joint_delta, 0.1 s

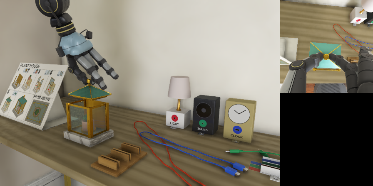R joints 20 58 29 116 60 -33 32, 721 7 219, 40 -14 -91, -23 -97 5, 13, tips 0 -20 175, 30 106 172, 0 16 177, -30 96 176. Torso joints 809. Camera 66 -447 318, 92 35 -19, 36 -93 0

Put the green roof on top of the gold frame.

R505499502509490496509487t500510497i500502499m500484493r500500500
